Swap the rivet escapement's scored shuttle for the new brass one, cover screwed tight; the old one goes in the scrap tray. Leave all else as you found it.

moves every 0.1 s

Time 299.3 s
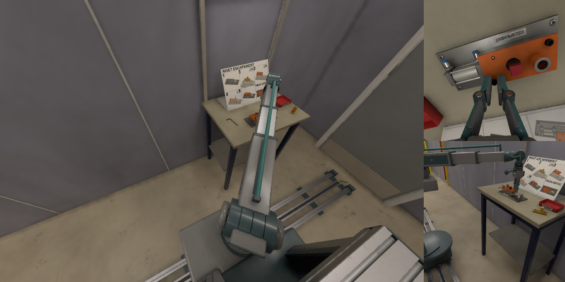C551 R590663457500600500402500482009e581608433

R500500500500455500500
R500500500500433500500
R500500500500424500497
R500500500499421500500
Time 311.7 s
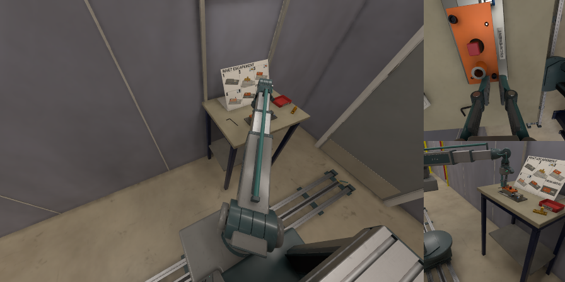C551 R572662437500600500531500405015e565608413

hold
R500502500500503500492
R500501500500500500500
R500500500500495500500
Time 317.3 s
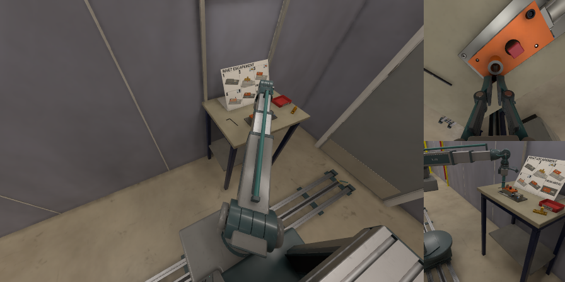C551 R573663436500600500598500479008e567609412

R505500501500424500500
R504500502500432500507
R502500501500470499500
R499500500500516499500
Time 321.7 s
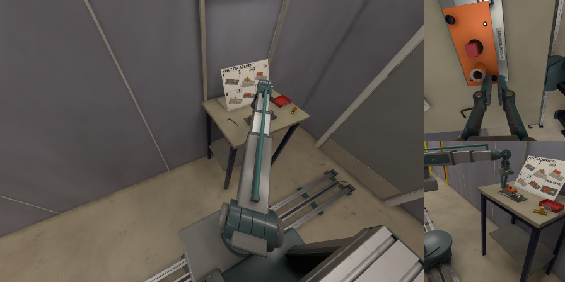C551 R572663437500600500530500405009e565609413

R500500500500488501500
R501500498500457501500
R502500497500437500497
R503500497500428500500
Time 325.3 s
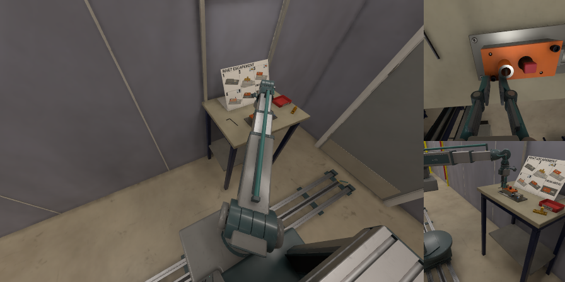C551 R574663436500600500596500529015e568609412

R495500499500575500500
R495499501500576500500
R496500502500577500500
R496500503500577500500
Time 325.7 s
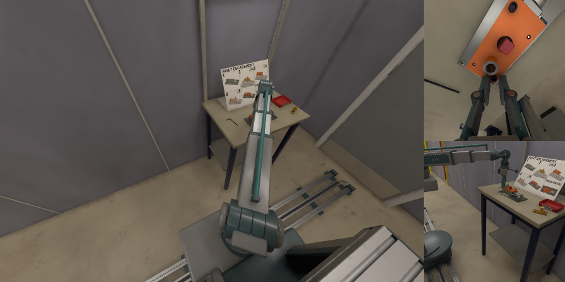C551 R573663436500600500585500448015e566609412

R497500503500577500500
R497500503500573500492
R498500503500552501500
R499500501500525501500
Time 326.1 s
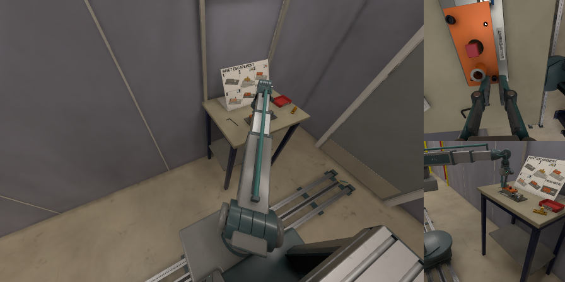C551 R572663437500600500530500405011e565609413

R501500499500489500500
R501500498500460500500
R502500497500441500500
R503500497500432500497
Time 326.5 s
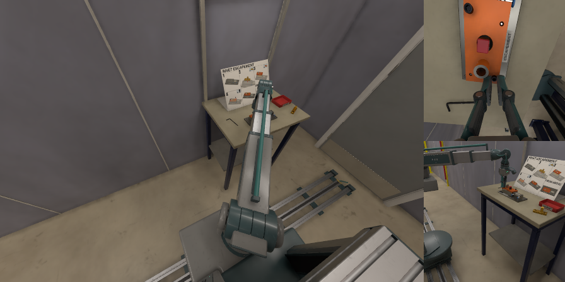C551 R572663436500600500565500424009e566609413

R504500498500429500500
R504500498500428500500
R505500499500427500500
R505500500500427500500
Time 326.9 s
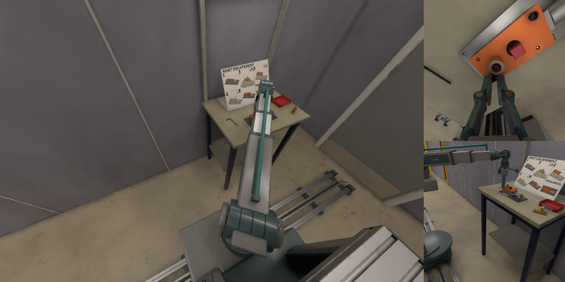C551 R573663436500600500600500493009e567609412

R505500501500427500500
R504500502500431500500
R503500502501449499500
hold
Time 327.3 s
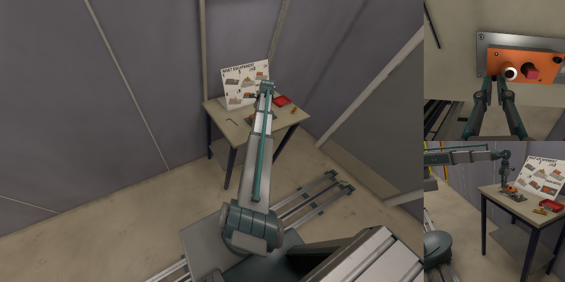C551 R575663436500600500581500558009e568609412

hold
R501500500500496500500
hold
hold
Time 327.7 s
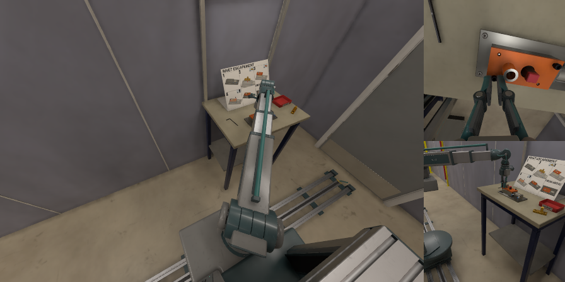C551 R575663436500600500577500563009e568609412

hold
R499500500500523500507
R498500499500546500500
R497500499500564500500
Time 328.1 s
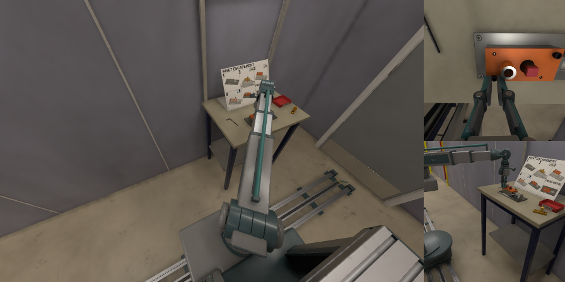C551 R574663436500600500588500548009e568609412

R496500499500571500500
R495500500500573500500
R495500500500573500500
R496500502500573500500
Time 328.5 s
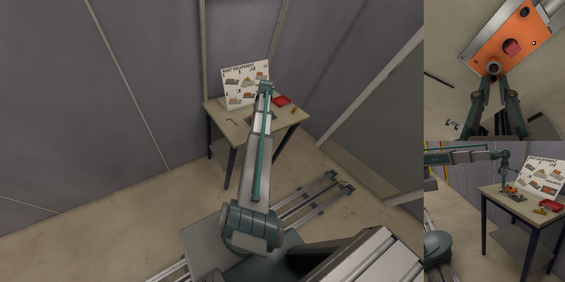C551 R573663436500600500593500462016e566609412

R496500502500573500500
R497500503500574500500
R497500503500570501492
R499500503500550501500
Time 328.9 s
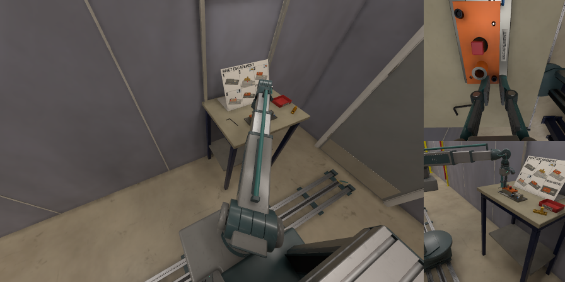C551 R572663437500600500539500408016e565609413

R499500501500524500500
R501500499500487500500
R501500497500457500500
R502500497500437500500
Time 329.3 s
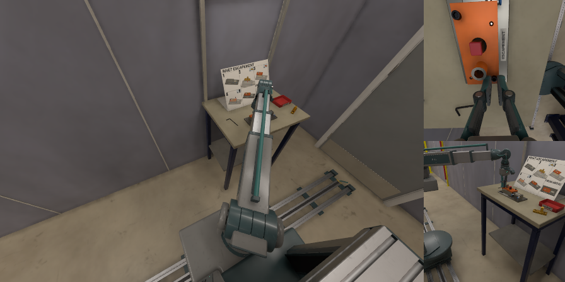C551 R572663437500600500551500414009e566609413

R503500497500429500500
R504500497500426500497
R505500498500424500500
R505500499500424500500
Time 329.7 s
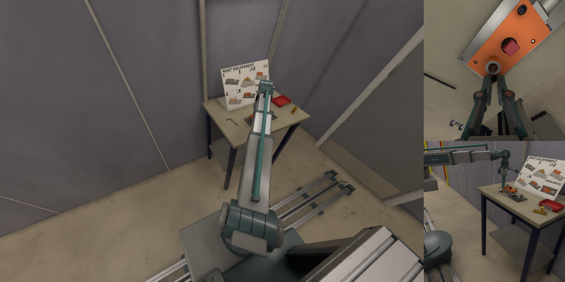C551 R573663436499600500595501468009e567609412

R505500500500423499500
R505500501500424499500
R505500502500431499506
R502500501500470500500
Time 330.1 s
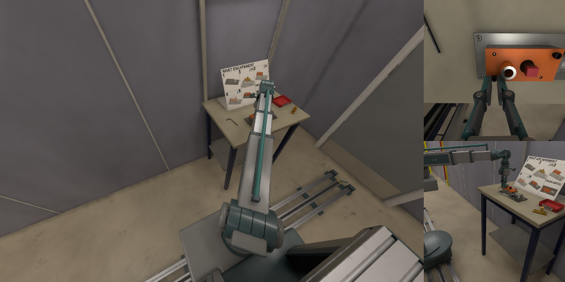C551 R575663436500600500584500554009e568609412

R500500500500516500500
R497500499500551500500
R495500498500568500500
R495500499500574500500
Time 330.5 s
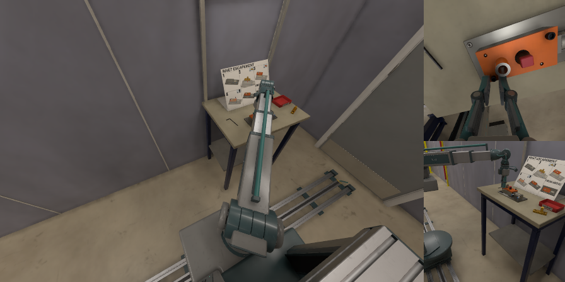C551 R574663436500600500600500508015e567609412

R495500500500576500500
R495500502500577500500
R496500503500577500500
R497500504500577500500
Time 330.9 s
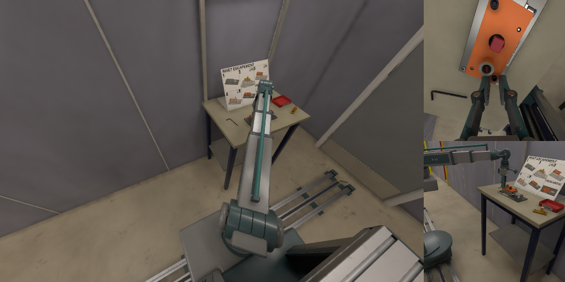C551 R572663436500600500572500431015e566609412

R498500504500573500492
R499500503500553500500
R499500501500525500500
R500500499500488500500
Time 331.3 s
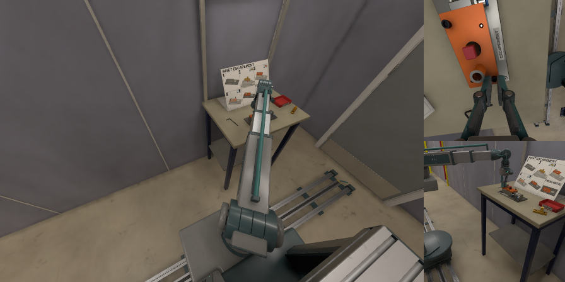C551 R572663437500600500528500404009e565609413

R501500498500457500500
R502500497500437500500
R503500497500428500497
R504500497500426500500
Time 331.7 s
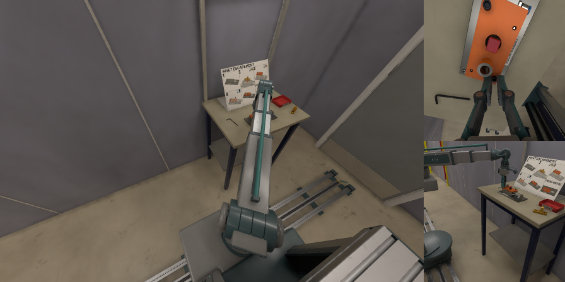C551 R573663436500600500581500441008e566609412

R504500498500424500500
R505500499500424500500
R505500499500424500500
R505500501500424500500
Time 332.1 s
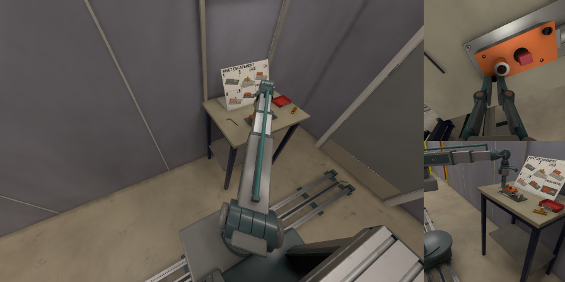C551 R574663436499600500598500520008e567609412

R505500501500431499507
R503500500500470499500
R500500499500516499500
R498500499500551500500
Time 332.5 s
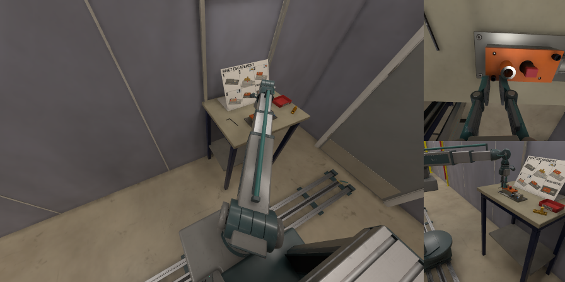C551 R575663436500600500589500545015e568609412

R495500499500568500500
R495500500500574500500
R495500500500576500500
R496500502500577500500
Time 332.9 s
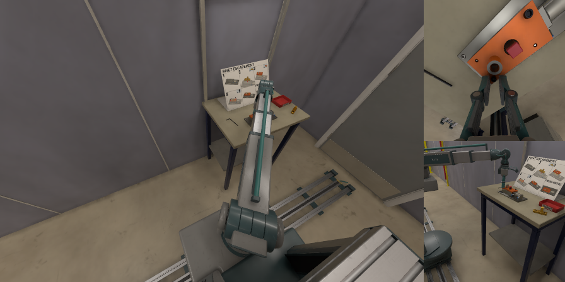C551 R573663436500600500597500477015e566609412

R496500503500577501500
R497500504500577501500
R497500503500573501492
R498500502500553500500
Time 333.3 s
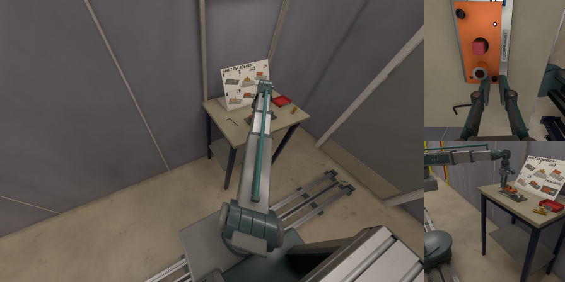C551 R572663437500600500540500408015e566609413

R499500501500525500500
R501500499500488500500
R501500498500457500500
R503500497500437500500
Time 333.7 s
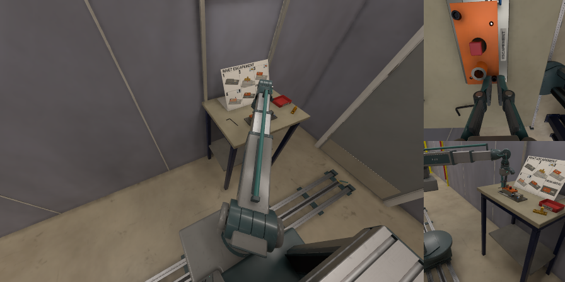C551 R572663437500600500551500414009e566609413

R503500497500428500497
R504500497500426500500
R505500498500425500500
R505500499500424499500
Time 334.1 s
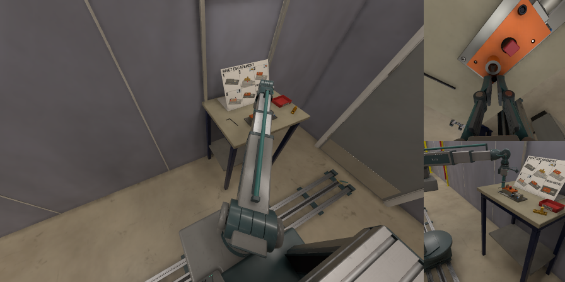C551 R573663436499600500598501478009e567609412

R505500500500424499500
R505500501500423499500
R505500502500431500507
R503500501500470500500
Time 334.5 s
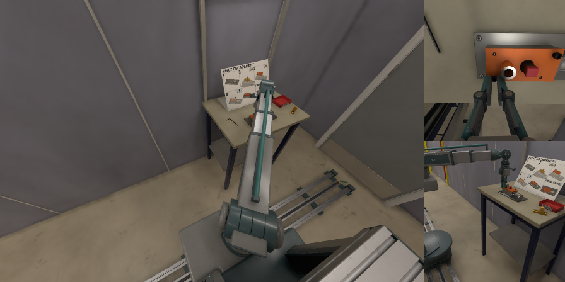C551 R575663436499600500584501554010e568609412

R500500500500516500500
R497500499500551500500
R495500499500568500500
R495500499500574500500
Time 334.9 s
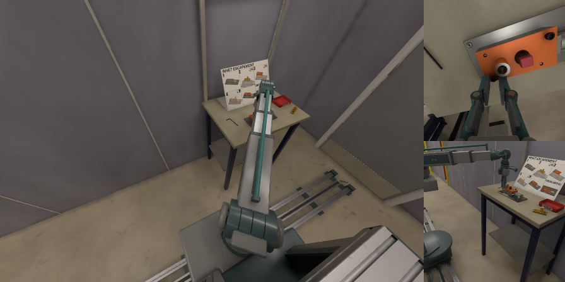C551 R574663436500600500600500508016e568609412

R495500500500576500500
R495500501500577500500
R496500503500577500500
R497500504500577500500
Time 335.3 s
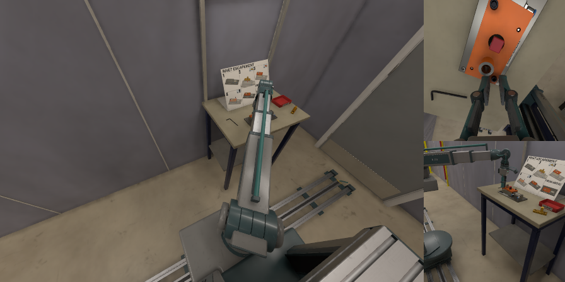C551 R572663436500600500572500431016e566609412

R498500504500573500492
R498500503500553500500
hold
R500500500500511500500
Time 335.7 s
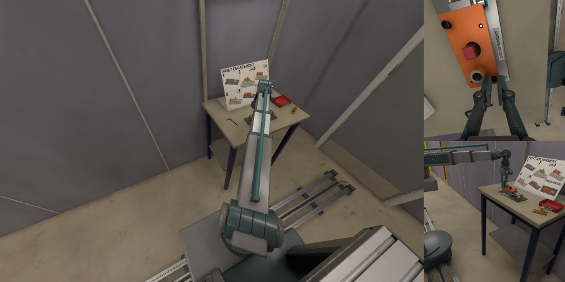C551 R572663437500600500525500403009e565609413

R500500500500503500497
hold
hold
hold
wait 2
